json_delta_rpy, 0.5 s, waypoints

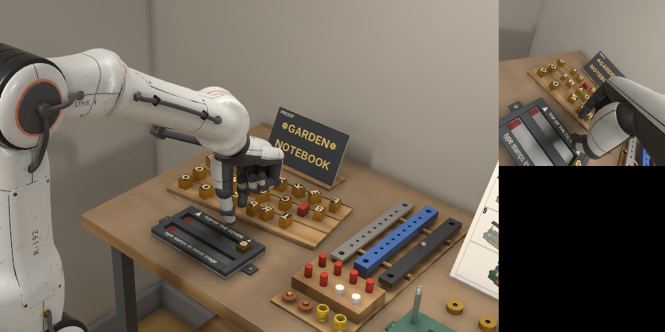R 580 78 66, 2 0 -100, 96 29 2, 21, tips 21 37 176, 22 96 178, 9 63 102, -14 57 91, -31 56 82. Base. Camera -347 -662 870, 68 52 -52, 62 -78 3

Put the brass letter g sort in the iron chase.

{"arm": {"position": {"x": 90.1, "y": 110.3, "z": 0.9}, "rotation": {"roll": 0.5, "pitch": -0.5, "yaw": 33.0}, "thumb": {"thumb_x": -0.6, "thumb_y": -0.4, "thumb_z": 0.0}, "index": {"index_x": -0.4, "index_y": 0.0, "index_z": -0.8}, "middle": {"middle_x": -0.6, "middle_y": 0.1, "middle_z": 2.9}, "ring": {"ring_x": 0.0, "ring_y": 0.0, "ring_z": 2.9}, "little": {"little_x": 0.4, "little_y": -0.3, "little_z": 1.3}}, "base": {"forward": -0.3, "left": 0.4, "turn_left": 0.0}}
